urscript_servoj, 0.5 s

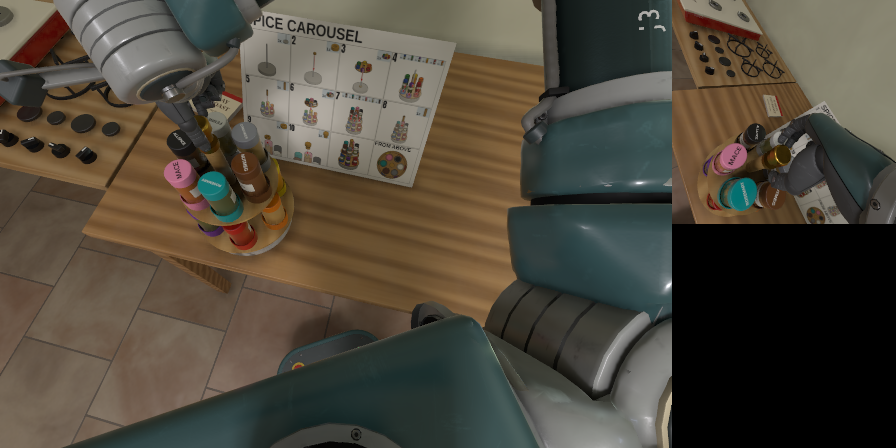R joints 116 18 -106 119 -109 77 -78, 459 75 299, 0 1 -100, 100 5 0, 44, tips 15 17 124, 24 75 125, 6 76 125, -10 40 66, -21 39 60. Torso joints 725. Base. Head -17 66. Camera 111 -20 643, 39 -12 -91, -30 -95 0
servoj([2.0233, 0.3191, -1.8422, 2.0797, -1.9068, 1.3421, -1.3624])
rq_move(139)
set_thumb([0.015, 0.017, 0.124])
set_index([0.024, 0.075, 0.125])
set_middle([0.006, 0.076, 0.125])
set_ring([-0.010, 0.040, 0.066])
set_little([-0.021, 0.039, 0.060])
set_torso([0.725])
set_base([0.000, 0.000, 0.0000])
set_head([-0.3018, 1.1490])

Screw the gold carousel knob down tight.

servoj([1.9925, 0.4381, -1.8359, 2.1100, -1.9450, 1.1284, -1.7339])
rq_move(149)
set_thumb([0.015, 0.019, 0.124])
set_index([0.024, 0.074, 0.125])
set_middle([0.006, 0.074, 0.126])
set_ring([-0.011, 0.040, 0.066])
set_base([0.000, 0.000, -0.0005])
set_head([-0.2991, 1.1491])
